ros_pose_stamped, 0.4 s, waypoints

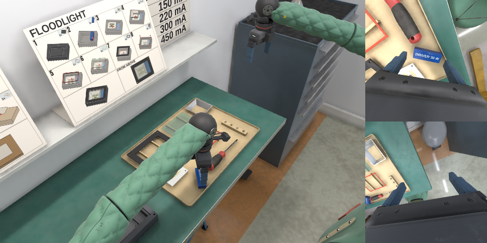R 759 -411 235, 0 0 -100, 0 -100 0, 110. L 581 103 56, -1 0 -100, -83 56 0, 94. Camera 149 557 863, 56 -48 -68, -67 -75 -2
right_pose: {position: {x: 0.7593, y: -0.4107, z: 0.2348}, orientation: {x: -1.000, y: 0.000, z: 0.001, w: 0.000}}
right_gripper: {position: 0.1100}
left_pose: {position: {x: 0.5811, y: 0.1034, z: 0.0565}, orientation: {x: 0.466, y: -0.885, z: -0.001, w: 0.003}}
left_gripper: {position: 0.0937}

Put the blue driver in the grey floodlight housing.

right_pose: {position: {x: 0.7592, y: -0.4096, z: 0.2348}, orientation: {x: -1.000, y: 0.000, z: 0.001, w: -0.001}}
left_pose: {position: {x: 0.5806, y: 0.1076, z: 0.0528}, orientation: {x: 0.460, y: -0.888, z: -0.001, w: 0.000}}
